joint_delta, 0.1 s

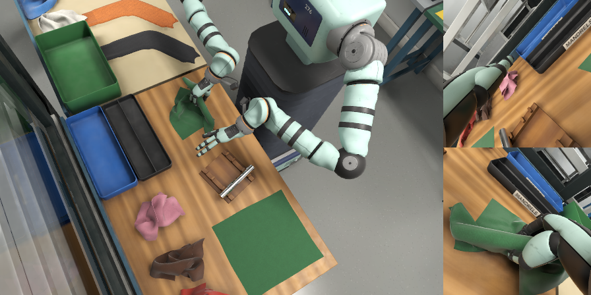R joints 57 30 -78 111 52 -106 131, 413 -19 849, 1 5 -100, 100 -6 1, 0, tips 12 35 102, 18 50 105, 4 45 102. L joints 40 58 -57 126 39 -89 104, 456 188 912, 20 -1 -98, -98 0 -20, 24, tips 47 -87 63, 22 -121 81, 4 -126 89. Torso joints 293. Base. Camera 751 552 1938, -27 -31 -91, -87 49 8

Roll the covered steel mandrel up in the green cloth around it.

R483494487503479498512500t503517493i499485494m500498499 L500500500500499501500499t499500500i500501501m500497496 B500500500
